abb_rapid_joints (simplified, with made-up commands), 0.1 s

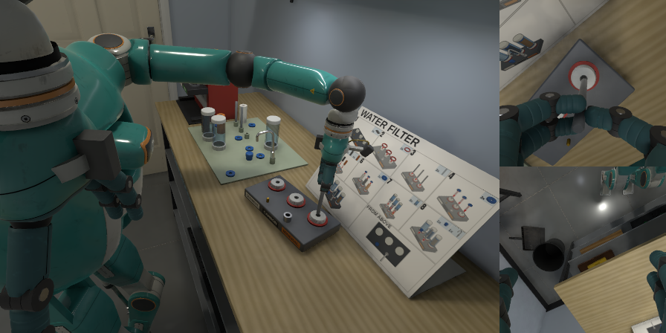R joints 101 109 -51 132 129 -104 -35, 260 -319 350, 0 0 -100, 0 100 0, 126, tips 0 -75 146, 12 74 147, -12 74 147. L joints 94 34 -65 63 -96 94 -57, 582 87 146, 0 -1 -100, -26 -97 0, 0, tips 0 10 129, 12 -5 130, -12 -7 131. Torso joints 468. Base. Camera 398 -478 571, -1 83 -56, 100 4 5
T_ROB_R: MoveAbsJ [101.2,108.8,-51.0,131.8,128.8,-104.1,-35.3], v10, fine, tool0;
T_ROB_R: g_MoveTo 126.1;
T_ROB_R: Set_thumb [0.0,-74.9,145.6];
T_ROB_R: Set_index [11.5,73.6,146.7];
T_ROB_R: Set_middle [-11.5,73.6,146.7];
T_ROB_L: MoveAbsJ [93.6,33.8,-65.1,63.4,-95.9,93.7,-56.7], v10, fine, tool0;
T_ROB_L: g_MoveTo 0.0;
T_ROB_L: Set_thumb [0.0,9.9,129.4];
T_ROB_L: Set_index [11.5,-5.3,129.8];
T_ROB_L: Set_middle [-11.5,-7.2,131.1];
Set_torso [467.7];
Set_base [0.0,0.0,0.0];

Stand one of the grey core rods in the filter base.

T_ROB_L: MoveAbsJ [93.2,33.6,-65.3,63.2,-96.2,93.2,-56.9], v40, fine, tool0;
T_ROB_L: Set_thumb [0.0,8.4,128.6];
T_ROB_L: Set_index [11.5,-4.8,129.9];
T_ROB_L: Set_middle [-11.5,-4.7,130.0];
